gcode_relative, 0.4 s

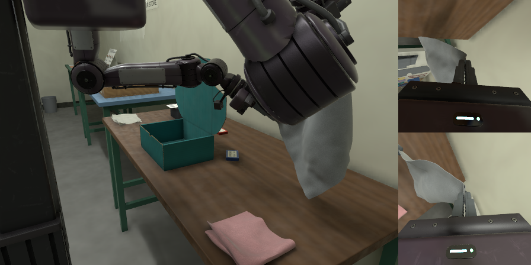R 528 -178 426, 67 -6 -74, 69 -31 66, 3. L 513 -27 240, 62 -56 -55, 78 51 36, 2. Base. Camera -32 -578 446, 46 83 -33, 88 -48 0

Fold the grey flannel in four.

T1 G91 G1 X-8.6 Y-13.2 Z-5.2 A8.0 B-0.2 C-9.9 S5.8
T2 G91 G1 X-6.3 Y10.2 Z19.7 A8.0 B-0.3 C-0.6 S0.0
